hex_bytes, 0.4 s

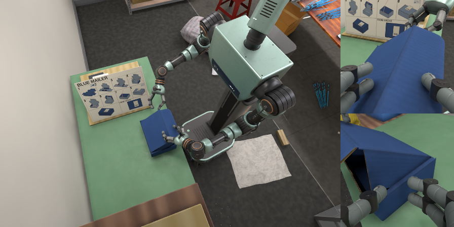R -74 1152 589, -15 50 -85, -96 14 25, 27, tips 0 -22 146, 12 21 146, -12 22 147. L 16 1098 406, -61 47 64, 76 13 63, 62, tips 0 40 145, 12 -39 146, -12 -39 146. Base. Camera 2038, 2 90 43, 100 -2 0

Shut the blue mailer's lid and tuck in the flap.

8A8A7B9A28B536FC8BC968008008008008008008008008007FF8027FA800800800826800800800800800800800800800800800800
